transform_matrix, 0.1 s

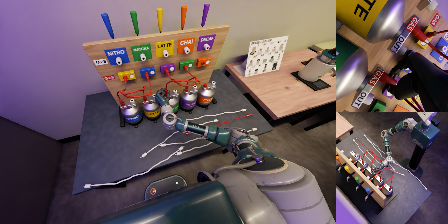R 595 -150 209, 78 -63 -2, 63 78 1, 11, tips 10 35 124, 18 61 125, 7 61 126, -10 43 56, -22 42 51. Base. Head -16 56. Camera 120 -23 719, 54 -15 -83, -28 -96 0
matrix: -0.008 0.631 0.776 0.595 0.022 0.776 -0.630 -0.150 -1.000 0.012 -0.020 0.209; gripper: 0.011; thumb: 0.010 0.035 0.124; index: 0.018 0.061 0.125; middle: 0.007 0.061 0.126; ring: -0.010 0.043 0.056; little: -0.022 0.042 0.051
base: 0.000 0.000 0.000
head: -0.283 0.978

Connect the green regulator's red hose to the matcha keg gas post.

matrix: -0.008 0.631 0.776 0.595 0.023 0.776 -0.630 -0.151 -1.000 0.013 -0.021 0.209; gripper: 0.001; thumb: 0.017 0.075 0.102; index: 0.020 0.039 0.116; middle: 0.005 0.040 0.115
base: 0.000 0.000 0.001
